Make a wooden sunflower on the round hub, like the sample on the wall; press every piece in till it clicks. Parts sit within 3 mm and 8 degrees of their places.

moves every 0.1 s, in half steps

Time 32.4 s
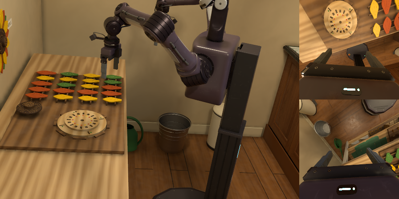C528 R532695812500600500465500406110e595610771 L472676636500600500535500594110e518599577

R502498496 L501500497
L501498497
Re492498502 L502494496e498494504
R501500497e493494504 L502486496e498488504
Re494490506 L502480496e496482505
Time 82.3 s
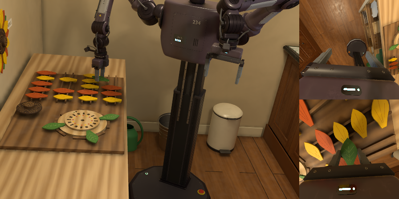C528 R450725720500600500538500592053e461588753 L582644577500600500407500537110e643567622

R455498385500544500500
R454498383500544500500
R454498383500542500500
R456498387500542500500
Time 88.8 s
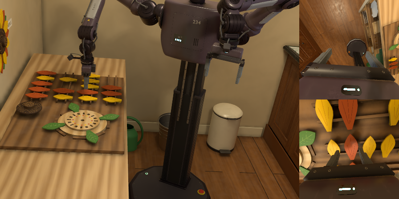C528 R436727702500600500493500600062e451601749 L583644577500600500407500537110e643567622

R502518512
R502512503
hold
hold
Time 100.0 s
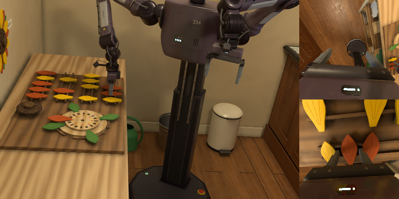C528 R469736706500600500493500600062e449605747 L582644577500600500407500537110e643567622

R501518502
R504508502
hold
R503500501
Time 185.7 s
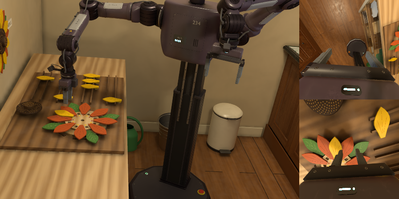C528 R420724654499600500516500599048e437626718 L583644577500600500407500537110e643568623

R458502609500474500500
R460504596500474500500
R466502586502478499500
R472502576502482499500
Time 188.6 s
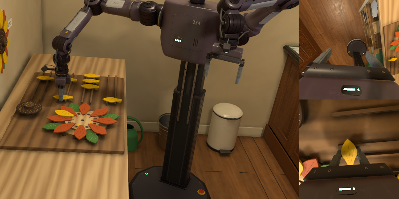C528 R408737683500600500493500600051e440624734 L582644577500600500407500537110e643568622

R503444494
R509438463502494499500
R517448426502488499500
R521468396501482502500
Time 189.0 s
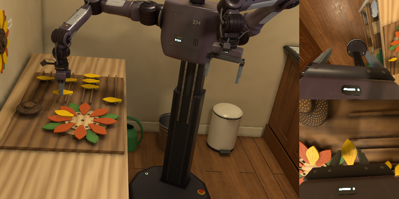C528 R410725672500600500487500599051e440623733 L583644577500600500407500537110e643568623

R522488381501480502500
R522496377500478500500e476514394
R523496379500478500500
R522494381498480501500
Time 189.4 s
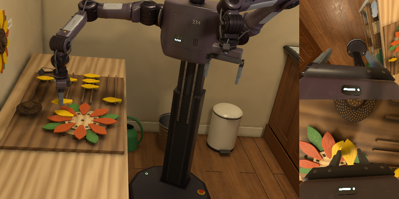C528 R414725644500600500471500596051e436627712 L582644576500600500407500537110e643567622

R524496389500480500500
R521496400500482500500
R518500411498484501500
R515510429499488503500
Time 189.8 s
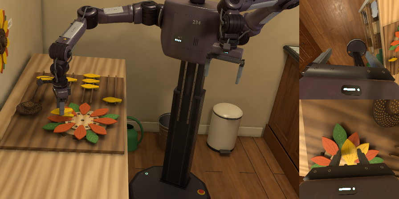C528 R419725623500600500458500591051e438629691 L582644576500600500407500537110e643567622

R511520447
R507526473500498500500
R505526493
R503516501
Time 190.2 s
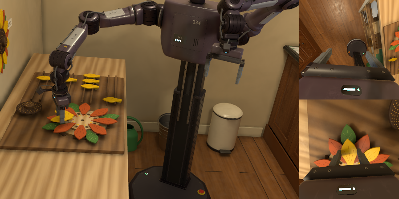C528 R420731617500600501457499590051e441633682 L583644576500600500407500537110e643567623

R502504503498500501500
hold
hold
R503502501
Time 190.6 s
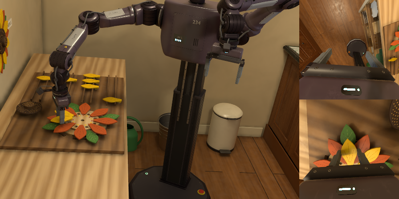C528 R420731617500600500457500590051e441633683 L582644577500600500407500537110e643567623

R503506501
R501508502
R502508503
R504508502
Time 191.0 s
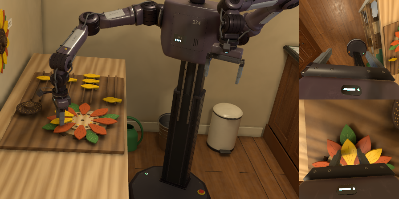C528 R420734617500600500457500590051e442634682 L582644576500600500407500537110e643567623

R504508502
hold
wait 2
R504498502500500500510
R504498502500500500508
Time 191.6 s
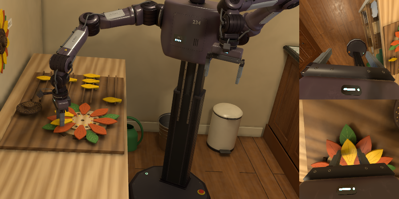C528 R420735617500600500457500590051e442635682 L582644577500600500407500537110e643567623

hold
hold
hold
hold
R504488502
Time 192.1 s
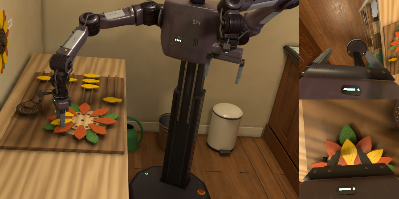C528 R420735617500600500457500590059e442635682 L582644577500600500407500537110e643567623

R504472502
R510466506500500500460
R522472510500500500460
R529486515500500500460
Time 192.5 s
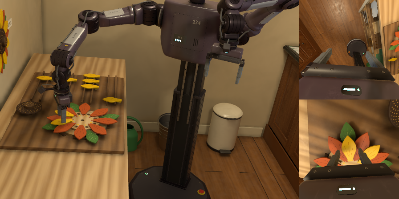C528 R422729618500600500457500590059e440632685 L582644577500600500407500537110e643567623

R530496517
R529502515
R526504513500500500460
R521508509500500500464
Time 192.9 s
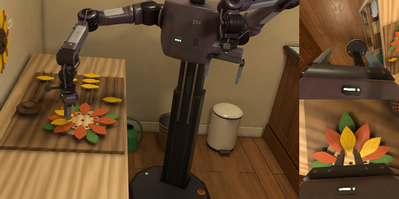C528 R428729621500600500457500590021e439632689 L582644577500600500407500537110e643567622

R514510508
R507514505
R504518502
R503522501e504504484
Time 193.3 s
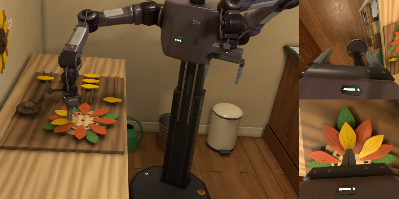C528 R429733622500600500457500590000e439633689 L582644577500600500407500537110e643567622

R501526502
R502532503
hold
hold
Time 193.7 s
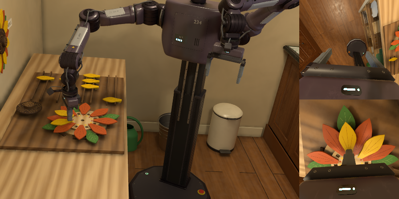C528 R429733622500600499457500590000e440633688 L583644577500600500407500537110e643567622

hold
hold
R504496507500500500540
R511466515500502500540
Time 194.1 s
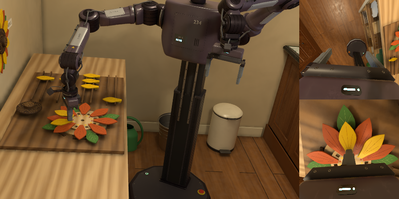C528 R430733623500600500457500590000e439633688 L583645576500600500407500537110e643568622

R528446541498508501540
R551450581500514500540
R565470601500518500540
R569490606500518500540
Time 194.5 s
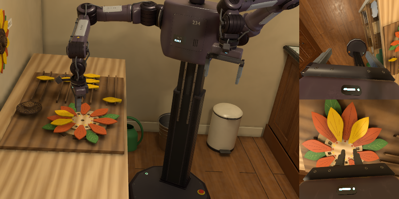C528 R439724637500600500466500594032e436629706 L582644577500600500407500537110e643568623

R569500601500518500500
R568504599500518500500
R566504600501518497500
R567502602501518497500
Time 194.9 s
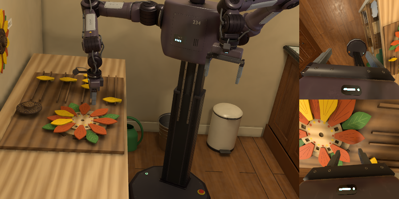C528 R453725659500600500479500598058e438626726 L582644576500600500407500537110e643568622

R564500597500518500500
R559500588500516500500
R553500578502512499500
R545502567502510499500e522486547
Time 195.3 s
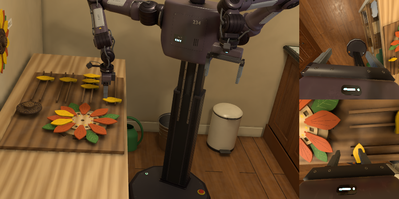C528 R465725679500600500491500600058e443620740 L583644577500600500407500537110e643567622

R534508552500506500500e522490538
R527514540
R517518525
R509518511500502500500
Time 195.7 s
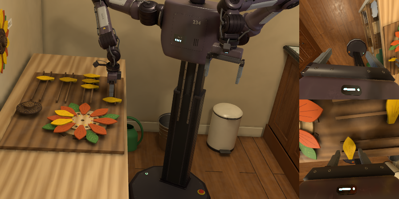C528 R471728688499600500494500600058e446619746 L583644577500600500407500537110e643567622

R504510502
hold
hold
hold
hold
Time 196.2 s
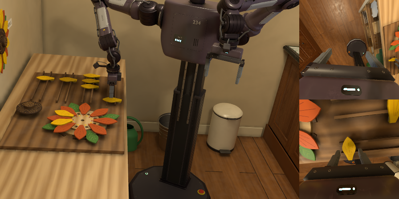C528 R471729688499600500495500600058e446619746 L582644577500600500407500537110e643568622

R501500502
hold
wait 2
R503518501500498500500
R503534501
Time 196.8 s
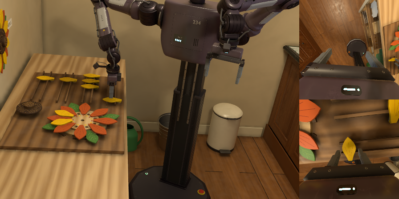C528 R471731688500600500494500600058e445619745 L583644577500600500407500537110e643567622

R500534500500498500500
R501528502
R503518501
R504508502
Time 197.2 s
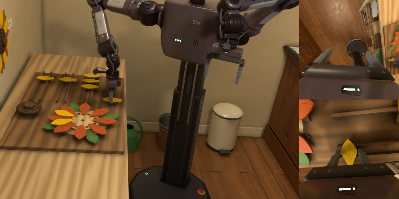C528 R471738688500600500493500600058e443621741 L582644576500600500407500537110e643568622

hold
R501500502
R501500502500500500482
hold
R503498501
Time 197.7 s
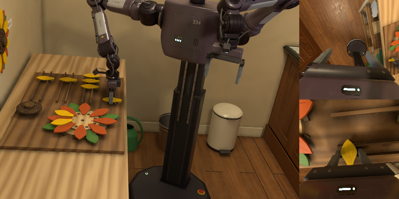C528 R471738688500600500493500600058e443621740 L582644577500600500407500537110e643568622

hold
hold
hold
hold
hold
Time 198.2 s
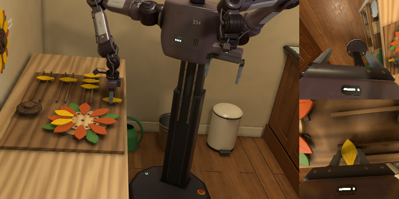C528 R471738688500600500493500600051e443621740 L582644577500600500407500537110e643568622

R500474500
R499448494500498500500
R487440466500490500500
R472446435500478500500
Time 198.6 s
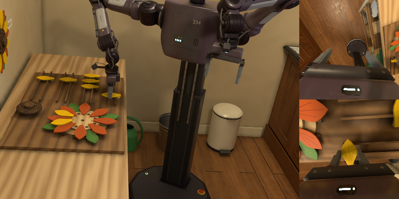C528 R469728683500600500487500599051e444620743 L583644577500600500407500537110e643567622

R459468408500464500500
R453488393500456500500
R450496388501452502500
R452498387501450502500
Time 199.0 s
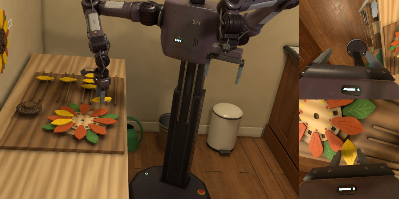C528 R458725659500600501455500589051e438626726 L582644576500600500407500537110e643568622

R454498391498450501500e484512399
R454494391498452501500e490504402
R452494392498452501500
R454498391500450500500
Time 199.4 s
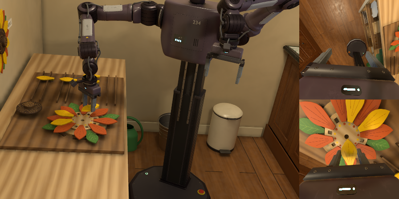C528 R448725634501600501425500566051e436628705 L583644577500600500407500537110e643568623

R453496393498452501500
R456496398499456503500
R460498410499460503500
R465500423498468501500
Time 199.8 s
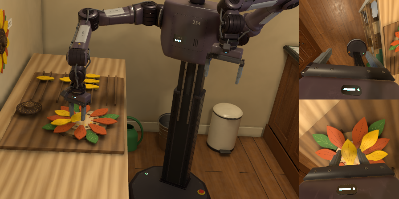C528 R439725612500600501408500539051e440630683 L582644576500600500407500537110e643568623

R473510440498480501500
R480522456498488501500
R490528478
R497526495
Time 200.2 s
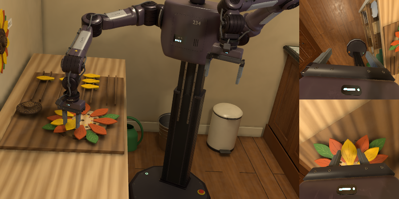C528 R435730604500600500405500531051e446632672 L583644576500600500407500537110e643568623

R501516502
hold
hold
hold
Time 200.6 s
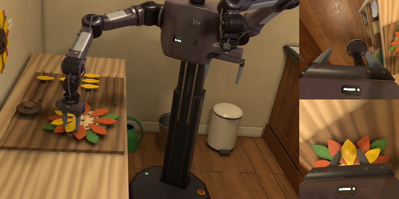C528 R435731604500600500405500531051e446633672 L583644577500600500407500537110e643568623

R502502503
R502506503
R502508503
R502510503
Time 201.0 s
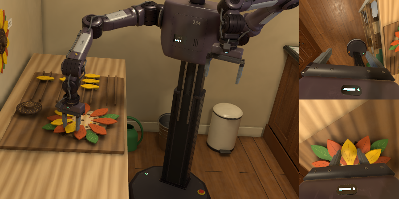C528 R435733604500600500405500532051e447634671 L583644576500600500407500537110e643568623

R502510503
R504508502
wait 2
R501500502500500500510
R501500502500500500508
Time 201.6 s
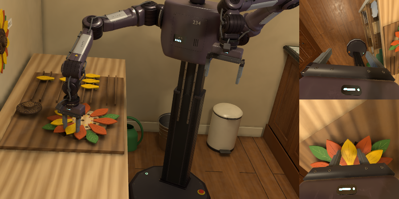C528 R435735604500600500405500532051e447635671 L583644577500600500407500537110e643568623

hold
hold
hold
hold
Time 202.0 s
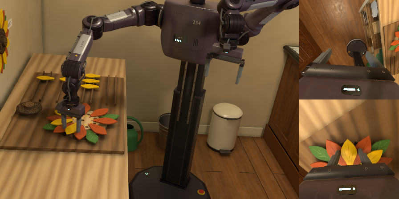C528 R435735604500600500405500532059e447635671 L583644577500600500407500537110e643568623

R504496502
R503480505
R502466508500500500460
R507468517500500500460
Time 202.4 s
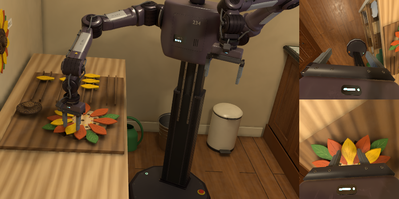C528 R435731604500600500405500532045e446633672 L583644576500600500407500537110e643568623

R511480528500500500460
R512490533500500500470
R512498533
R512504530
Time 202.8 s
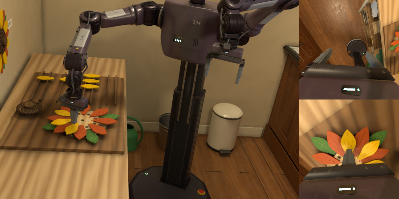C528 R437729611500600500405500531000e442632679 L583644577500600500407500537110e643568623

R511506524
R507510517
R506512510
R503516505
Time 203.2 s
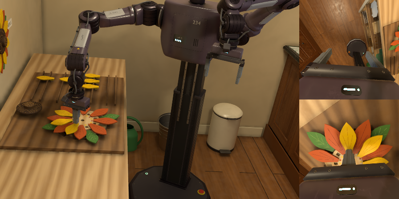C528 R438731614500600500405500531000e441632682 L583644577500600500407500537110e643568623

R501522502
R501526502e507506484
R502530503
R502532503
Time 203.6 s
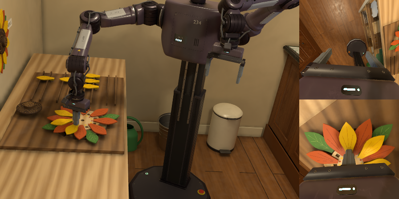C528 R438733614500600499405500532000e442633681 L583644577500600500407500537110e643567622

hold
hold
hold
R501496506500502500540
